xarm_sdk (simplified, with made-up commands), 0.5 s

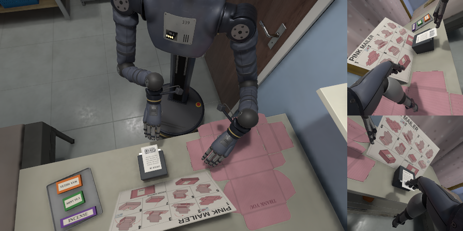R 442 -1 943, 9 2 -100, 98 20 9, 96, tips 15 -12 123, 21 106 124, 4 106 125, -13 107 122, -28 104 102. L 481 267 942, 8 -4 -100, -88 47 -9, 96, tips 15 12 123, 21 -106 124, 4 -106 125, -13 -107 122, -28 -104 102. Base. Camera 701 116 1739, -38 -7 -92, -26 96 4
right.set_servo_cartesian([441.7, -0.9, 942.7, 174.8, 0.1, 101.6])
right.set_gripper_position(850)
right.move_thumb(15.0, -12.1, 123.1)
right.move_index(21.1, 105.7, 124.2)
right.move_middle(4.0, 106.4, 125.3)
right.move_ring(-12.5, 106.7, 121.6)
right.move_little(-28.2, 104.4, 102.2)
left.set_servo_cartesian([480.6, 267.1, 941.9, -175.0, 0.2, -118.3])
left.set_gripper_position(850)
left.move_thumb(15.0, 12.0, 123.1)
left.move_index(21.1, -105.7, 124.2)
left.move_middle(4.0, -106.2, 125.3)
left.move_ring(-12.5, -106.9, 121.6)
left.move_little(-28.1, -104.4, 102.2)
base.move(0.0, 0.0, 0.0)

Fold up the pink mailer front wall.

right.set_servo_cartesian([441.4, -2.4, 942.5, 174.8, 0.0, 101.6])
right.move_thumb(14.9, -12.0, 123.1)
right.move_index(21.1, 105.6, 124.2)
right.move_ring(-12.6, 106.7, 121.6)
right.move_little(-28.2, 104.3, 102.2)
left.set_servo_cartesian([480.0, 266.5, 943.2, -175.1, 0.2, -118.3])
base.move(-0.1, 0.0, 5.7)
